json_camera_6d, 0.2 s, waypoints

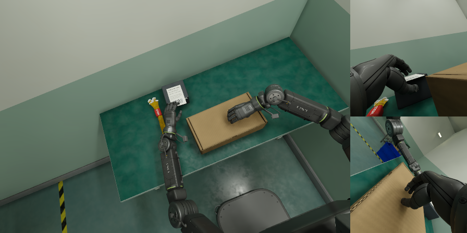R 272 16 938, -20 35 91, -90 31 -32, 20, tips 12 24 104, 17 56 106, 3 56 105, -10 56 102, -23 58 92. L 19 -42 1024, 43 -56 71, 33 83 46, 34, tips 13 -15 104, 17 -62 105, 4 -62 105, -11 -63 103, -23 -63 92. Base. Camera 1002, -14 -38 -91
{"right": {"position": [0.272, 0.016, 0.938], "rotation": [0.392, 0.884, -0.256, -0.897, 0.306, -0.318], "gripper": 0.020, "thumb": [0.012, 0.024, 0.104], "index": [0.017, 0.056, 0.106], "middle": [0.003, 0.056, 0.105], "ring": [-0.010, 0.056, 0.102], "little": [-0.023, 0.058, 0.092]}, "left": {"position": [0.019, -0.042, 1.024], "rotation": [0.843, -0.032, -0.537, 0.326, 0.825, 0.461], "gripper": 0.034, "thumb": [0.013, -0.015, 0.104], "index": [0.017, -0.062, 0.105], "middle": [0.004, -0.062, 0.105], "ring": [-0.011, -0.063, 0.103], "little": [-0.023, -0.063, 0.092]}, "base": [0.000, 0.000, 0.000]}

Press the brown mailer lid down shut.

{"right": {"position": [0.273, 0.018, 0.943], "rotation": [0.390, 0.884, -0.258, -0.898, 0.303, -0.320], "gripper": 0.024, "thumb": [0.014, 0.019, 0.105], "index": [0.017, 0.056, 0.106], "middle": [0.003, 0.056, 0.105], "ring": [-0.010, 0.056, 0.102], "little": [-0.023, 0.059, 0.092]}, "left": {"position": [0.017, -0.059, 1.034], "rotation": [0.844, -0.034, -0.535, 0.325, 0.826, 0.461], "gripper": 0.026, "thumb": [0.012, -0.019, 0.104], "index": [0.017, -0.057, 0.105], "middle": [0.004, -0.057, 0.105], "ring": [-0.011, -0.057, 0.103], "little": [-0.023, -0.058, 0.092]}, "base": [0.000, 0.000, 0.000]}
